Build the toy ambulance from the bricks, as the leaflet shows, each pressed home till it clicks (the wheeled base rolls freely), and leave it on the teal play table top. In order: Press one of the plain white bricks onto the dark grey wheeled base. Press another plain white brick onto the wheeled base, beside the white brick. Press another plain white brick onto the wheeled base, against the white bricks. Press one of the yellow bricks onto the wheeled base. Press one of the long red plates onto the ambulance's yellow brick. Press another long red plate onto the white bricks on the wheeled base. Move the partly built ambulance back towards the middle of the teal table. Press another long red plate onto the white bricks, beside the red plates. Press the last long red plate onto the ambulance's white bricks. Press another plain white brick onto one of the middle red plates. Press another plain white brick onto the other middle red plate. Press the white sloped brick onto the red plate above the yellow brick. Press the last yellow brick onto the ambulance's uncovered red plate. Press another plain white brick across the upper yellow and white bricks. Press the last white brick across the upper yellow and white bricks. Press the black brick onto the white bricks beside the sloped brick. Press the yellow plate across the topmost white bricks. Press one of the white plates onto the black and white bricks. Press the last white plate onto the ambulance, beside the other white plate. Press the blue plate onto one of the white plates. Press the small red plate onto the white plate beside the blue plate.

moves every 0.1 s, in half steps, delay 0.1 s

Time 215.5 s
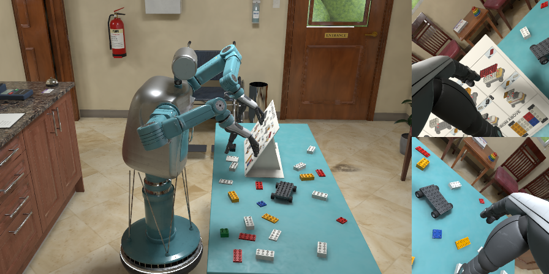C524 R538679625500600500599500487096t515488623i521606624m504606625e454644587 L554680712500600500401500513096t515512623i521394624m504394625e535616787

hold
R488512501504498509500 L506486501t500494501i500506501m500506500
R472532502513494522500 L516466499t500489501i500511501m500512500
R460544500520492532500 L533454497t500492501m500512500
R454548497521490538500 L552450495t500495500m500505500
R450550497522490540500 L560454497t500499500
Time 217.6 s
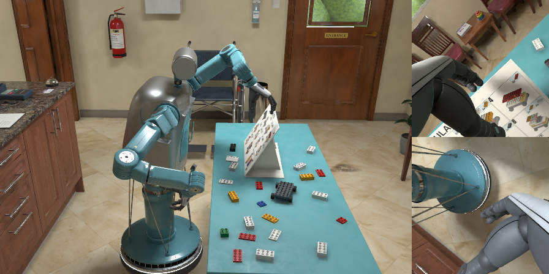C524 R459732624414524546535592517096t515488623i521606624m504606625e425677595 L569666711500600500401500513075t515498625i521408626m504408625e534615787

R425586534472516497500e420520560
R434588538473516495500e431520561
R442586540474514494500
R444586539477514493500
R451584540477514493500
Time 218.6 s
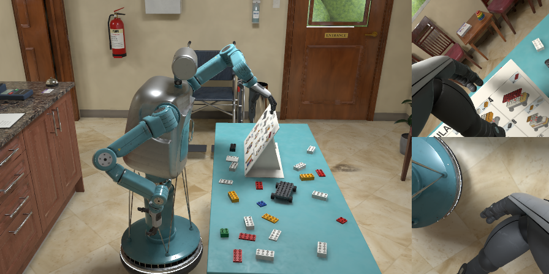C524 R429780646430551551539586468096t515488623i521606624m504606625e397688626 L569666711500600500401500513075t515498625i521408626m504408625e534615787

R476554530487508495500
R488524514
hold
R500500500
hold
R500496500e505494487 L499496502
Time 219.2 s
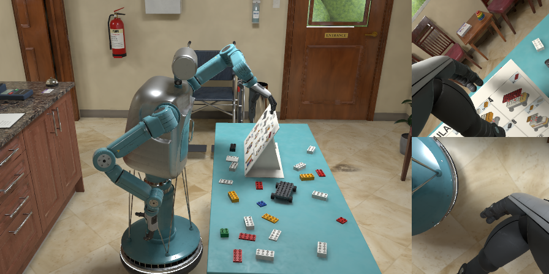C524 R426787650433555550540583462096t515488623i521606624m504606625e395690632 L569666711500600500401500513075t515498625i521408626m504408625e534615787

R501486498501500498500e513476457 L497484501e501494503
R501474498e520460438 L498468499e502488501
R500462500e522450439 L498456499e498478499
R502450501e523444442 L497448501501500498500e494472499
R503444499e521440446 L497444501e492468498
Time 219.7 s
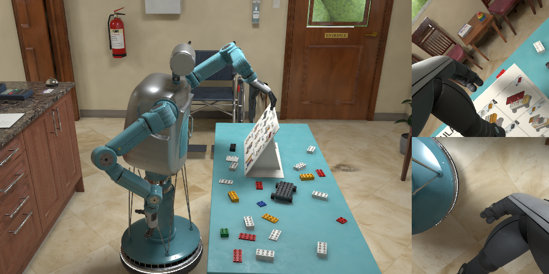C524 R426780650434555550540583462096t515488623i521606624m504606625e399679618 L569658711500600500401500513075t515498625i521408626m504408625e534610787

R500446500e518444455 L500448500e492468498
R498454499500500500500e514450467 L500454500e492468498
R500458500e514456473 L500458500e492466498
R500456500e515454474 L500456500e489464499
R500456500e514454476 L503458499e492466498
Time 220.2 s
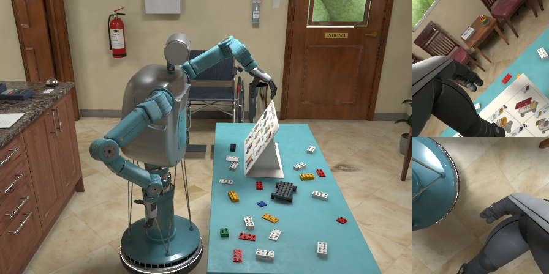C524 R426767650434556550540583461096t515488623i521606624m504606625e403666609 L569644711501600500401501513075t515498625i521408626m504408625e531601787

R500456500e516454477 L503460499e492466498
R500456500e517456479 L500460500e492464498
R500456500e520454479 L500458500e492464498
R500458500e522454478 L502458501e492466498
R498464499e523458480 L503466499499500502500e494472499
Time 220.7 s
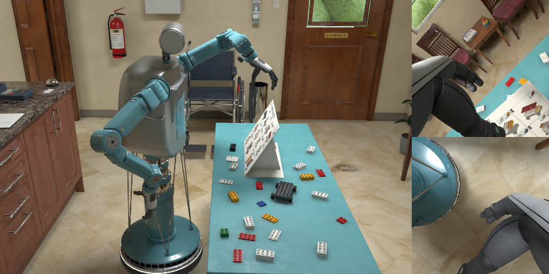C524 R426756650434556550540583462096t515488623i521606624m504606625e407656605 L569634711501600500401501513075t515498625i521408626m504408625e529594786

R500474500e521470486 L503480499e498480499
R500488500e520484488 Le502490501
R500498500501500503500
hold
R500498500500500500500
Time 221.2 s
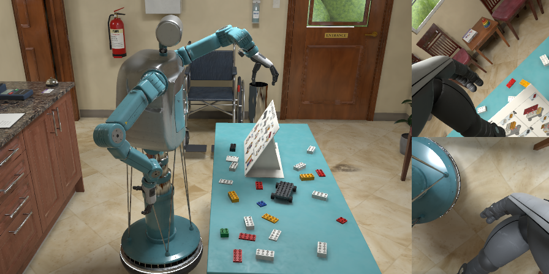C524 R426751650433555550539584462096t515488623i521606624m504606625e412650601 L569630711500600500401500513075t515498625i521408626m504408625e529590786

hold
L500498500 B500499499
B503493494
B507482483
B512470471
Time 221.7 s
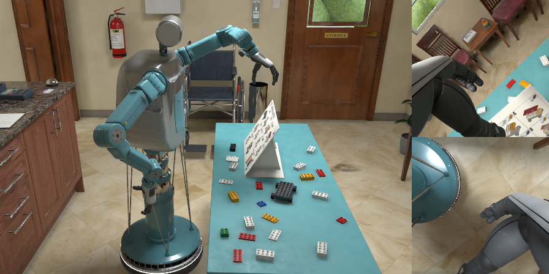C524 R426750649434555551539583461096t515488623i521606624m504606625e411650600 L569629710500600500401500514075t515498625i521408626m504408625e530589784

B515458461
B518450453
B520445448
B520443446
B520444448
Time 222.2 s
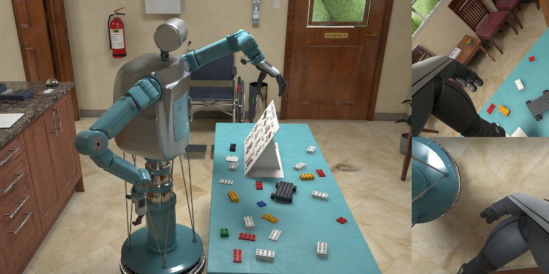C524 R419751627442555560533583456096t515488623i521606624m504606625e397649581 L570630665500600500404500529075t515498625i521408626m504408625e542589745

B518449452
B516457459
B512467468
B508478479
B504490490
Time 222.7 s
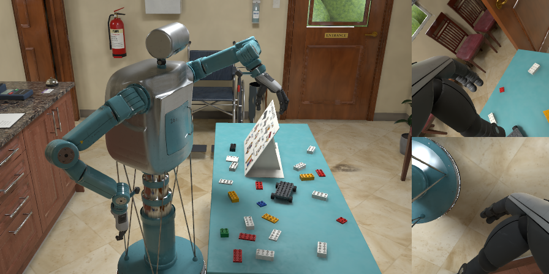C524 R407751604453555569525583451096t515488623i521606624m504606625e378649563 L563630615500600500410500545075t515498625i521408626m504408625e549589699

B505494493
B511488485
B520477473
B529467462
B535459454
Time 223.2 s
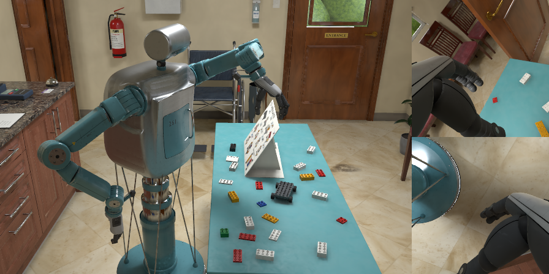C524 R404750598458555572522583449096t515488623i521606624m504606625e373650557 L560629600500600500413500550075t515498625i521408626m504408625e552589684

B538454448
B539452446
B538453447
B535457452
B530464458
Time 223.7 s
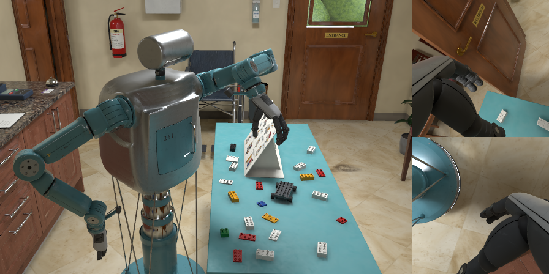C524 R395751572474555579511583446096t515488623i521606624m504606625e354649538 L548630540500600500426500567075t515498625i521408626m504408625e557589621

B523472467
B516481478
B507492490
hold
hold
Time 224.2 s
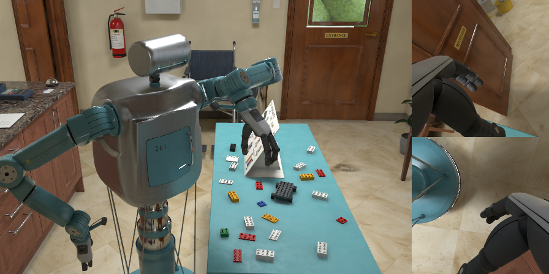C524 R390751562481555582506584445096t515488623i521606624m504606625e348649534 L539630516500600501432500574075t515498625i521408626m504408625e556589601

hold
hold
hold
hold
L514518507498490513500
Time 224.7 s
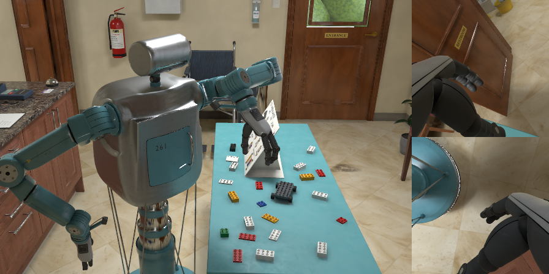C524 R390751563481555581506583445096t515488623i521606624m504606625e348650534 L539630518500600500432500573075t515498625i521408626m504408625e556589602

L529538510498482526500
L538548517500478531500
L537548519499476533500
L535548520497474532500
L537550521497472532500
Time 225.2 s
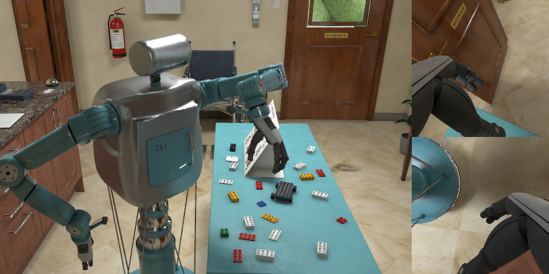C524 R390751563481555581506583445096t515488623i521606624m504606625e348649534 L546640521476597497422483561075t515498625i521408626m504408625e564599608

L537552523498470535500
L537554525498470535500
L534554526498468535500
L533554528500466536500
L532556530500464536500
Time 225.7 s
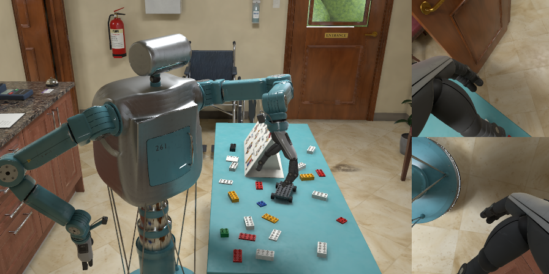C524 R390751563481555581506583445096t515488623i521606624m504606625e348649534 L554652527452587486417461541075t515498625i521408626m504408625e571609615

L531556531499462538500
L530556533499460538500
L530554533499460538500
L530556533499458538500
L530556533499456538500
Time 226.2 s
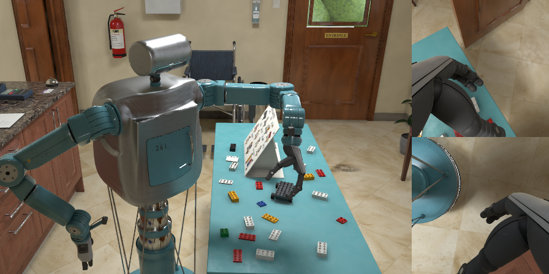C524 R390751563481555581506583445096t515488623i521606624m504606625e348649534 L562667535433564462429431510075t515498625i521408626m504408625e576623630

L529554535499456538500
L528552537501454538500
L528550537501452538500e500526549
L529548535498452539500e498522548
L529548535498450539500
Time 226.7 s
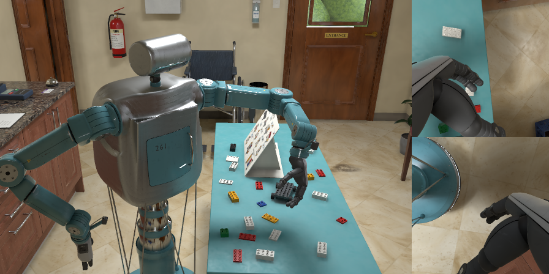C524 R390751563481555581506583445096t515488623i521606624m504606625e348649534 L569679542435542437455412487075t515498625i521408626m504408625e576630641

L531546536499448538500
L533542537499448538500
L536540536497448537500
L538538535497446537500
L540536536497444537500
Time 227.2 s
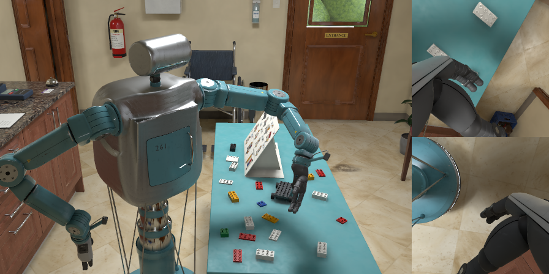C524 R390751563481555581506583445096t515488623i521606624m504606625e348649534 L579690550461522411498403477075t515498625i521408626m504408625e574636654

L542532537497444537500
L545530536495444536500
L549528536494442533500
L552524535494442533500
L555520537492442534500
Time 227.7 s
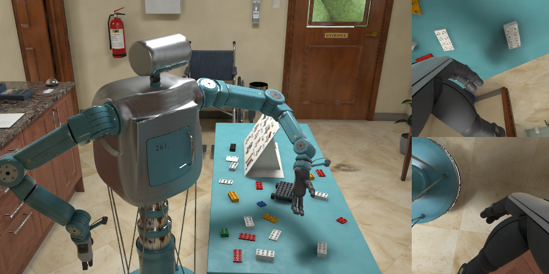C524 R390751563481555581506583445096t515488623i521606624m504606625e348649534 L593698559506513401539408491075t515498625i521408626m504408625e571639664

L558516536490440533500
L561514535488440532500
L559510534486440531500
L561508535486440531500
L561504535485442530500
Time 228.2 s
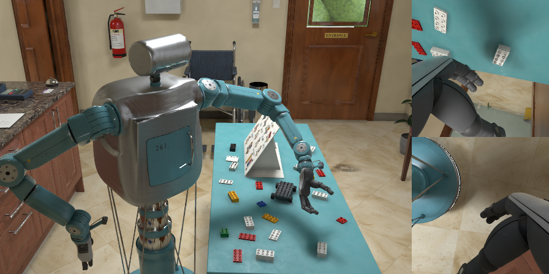C524 R390751563481555581506583445096t515488623i521606624m504606625e348649534 L610702569554513417561425527075t515498625i521408626m504408625e569641670

L559502534483442529500
L557502533482442531500
L554504534480442530500
L552502535480444530500
L546504537478444531500
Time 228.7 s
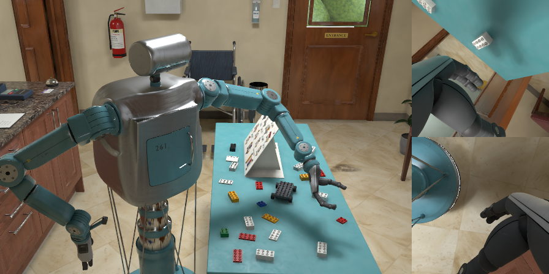C524 R390751563481555581506583445096t515488623i521606624m504606625e348649534 L628704581586525456550453573075t515498625i521408626m504408625e568641671

L544504538478444531500
L536510540477446533500
L533510541477448533500
L527516545477450533500
L521518547476450535500
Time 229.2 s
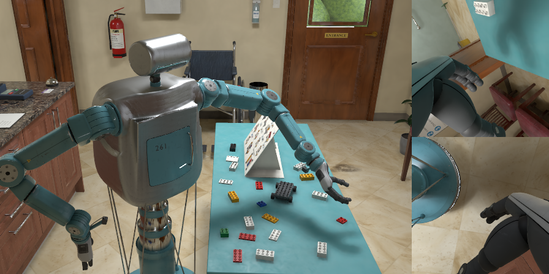C524 R390751563481555581506583445096t515488623i521606624m504606625e348649534 L638706592589544490521480596075t515498625i521408626m504408625e568641671

L517520551476450535500
L511520553476452535500
L506524555476454535500
L503526555477456533500
L498526557477456533500
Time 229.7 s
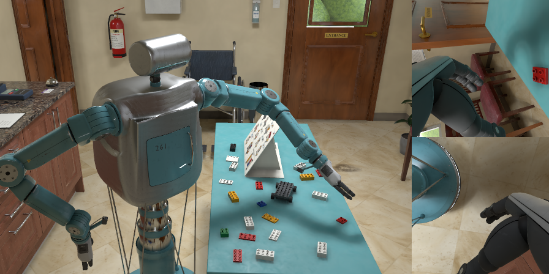C524 R390751563481555581506583445096t515488623i521606624m504606625e348649534 L641714608566574515475503597075t515498625i521408626m504408625e567641674

L493526559478458534500
L490524560478460534500
L485524560477460533500
L482524563478460531500
L482522563478462529500
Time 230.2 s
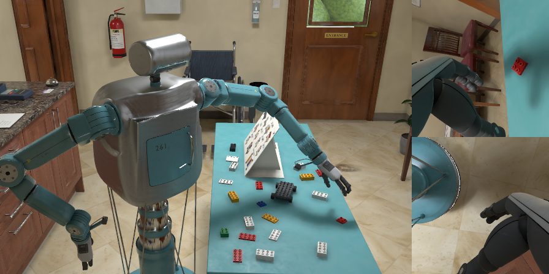C524 R390751563481555581506583445096t515488623i521606624m504606625e348649534 L638721622537592517442508581075t515498625i521408626m504408625e566638678

L480518562478464529500
L478516561479466528500
L476514562478468525500
L475514559481470524500
L484526537487480516500
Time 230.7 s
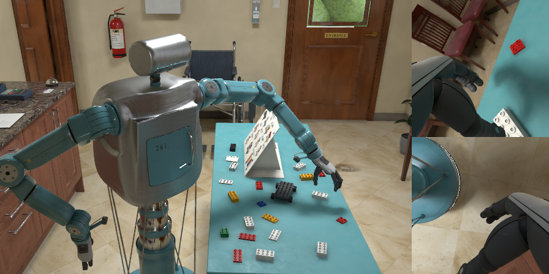C524 R390751563481555581506583445096t515488623i521606624m504606625e348649534 L632726638507600505417503556075t515498625i521408626m504408625e563634684

L496538512
L500538500
L500526500
L500514500
hold
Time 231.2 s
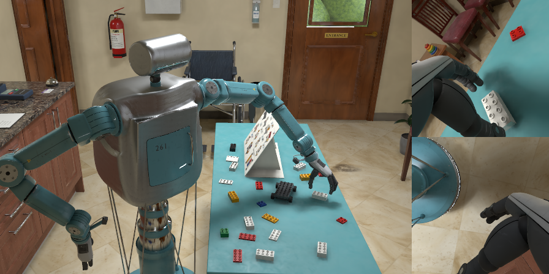C524 R390751563481555581506583445096t515488623i521606624m504606625e348649534 L629733643500600500412500548075t515498625i521408626m504408625e564637683

hold
hold
L500508500
L500516500t500499500i500502500m500503500
L500524500t500498500m500501500
L500526500t500489500i500507500m500504500
